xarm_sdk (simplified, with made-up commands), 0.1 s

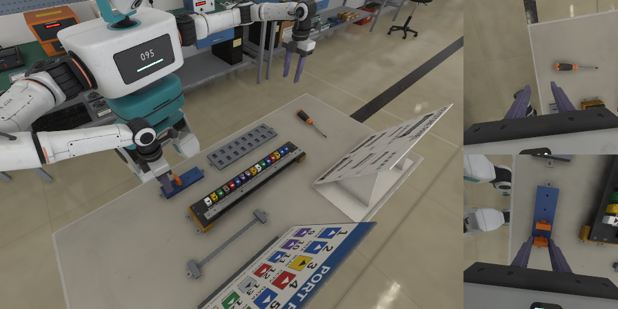R 336 -188 48, 0 -1 -100, 97 -22 0, 41. L 420 513 183, 0 0 -100, 98 -22 0, 54. Base. Camera 778 -339 679, -42 49 -76, 77 63 -1
right.set_servo_cartesian([336.0, -187.6, 47.5, 179.9, 0.3, 77.1])
right.set_gripper_position(270)
left.set_servo_cartesian([419.8, 512.8, 183.0, 180.0, 0.2, 77.3])
left.set_gripper_position(357)
base.move(0.0, 0.0, 0.0)

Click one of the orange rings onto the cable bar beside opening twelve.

right.set_servo_cartesian([335.9, -187.6, 47.8, 179.9, 0.3, 77.0])
right.set_gripper_position(3)
